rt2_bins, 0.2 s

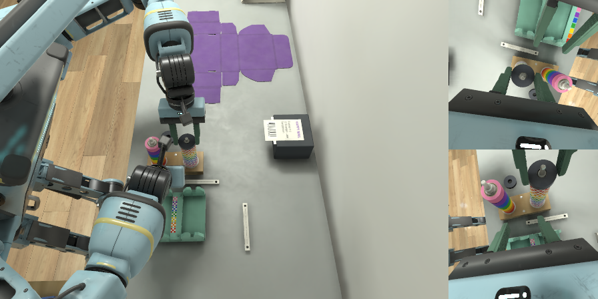R 422 -30 117, 0 58 -81, 100 0 0, 58. L 471 48 148, 1 -27 -96, -100 0 -1, 47. Base. Camera 574 -431 882, 0 52 -85, 100 -1 -1

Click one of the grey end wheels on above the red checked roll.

0 128 128 128 128 128 128 121 128 129 134 128 127 129 176 128 128 128
